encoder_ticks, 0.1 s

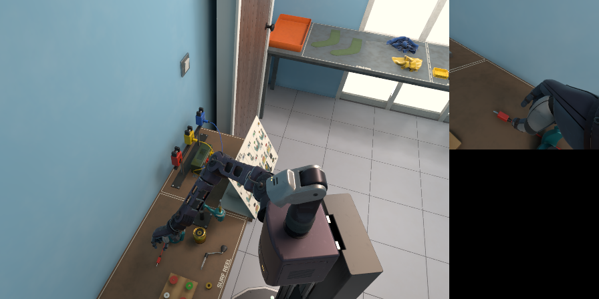R joints 41 55 -90 86 -2 -26 120, 473 -252 68, 12 35 -93, 95 -32 0, 14, tips 13 21 104, 13 58 105, 5 36 62, -8 34 56, -18 33 50. Torso joints 851. Base. Camera 289 378 1373, -8 -66 -74, -99 11 2
2510,2677,1026,3023,2020,1756,3410,14,13,21,104,13,58,105,5,36,62,-8,34,56,-18,33,50,851,0,0,2048

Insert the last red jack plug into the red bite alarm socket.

2481,2630,1047,2967,1992,1766,3421,14,13,20,105,12,59,106,5,37,62,-8,34,55,-18,33,50,851,0,0,2048
